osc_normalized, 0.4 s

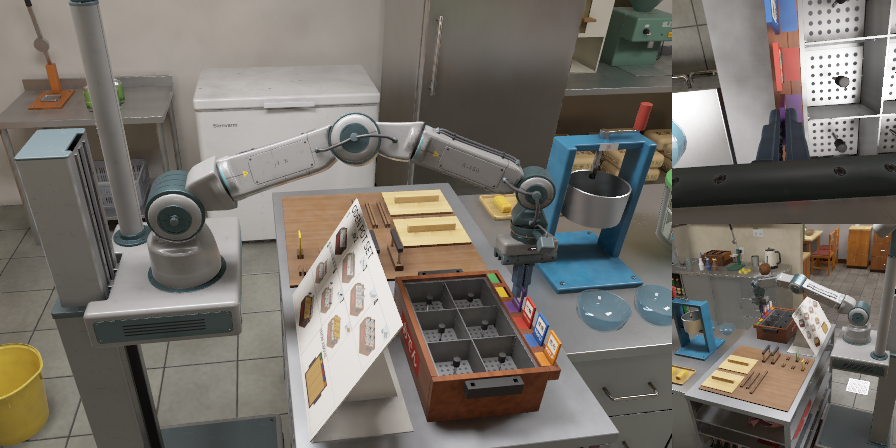R 743 -173 153, 0 -15 -99, -100 2 0, 3. Base. Camera 228 -1004 859, 13 84 -52, 99 -15 1

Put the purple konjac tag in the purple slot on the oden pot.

[0.000, 0.001, -0.002, 0.001, -0.001, -0.014, 0.38, 0.000, 0.000, 0.000]
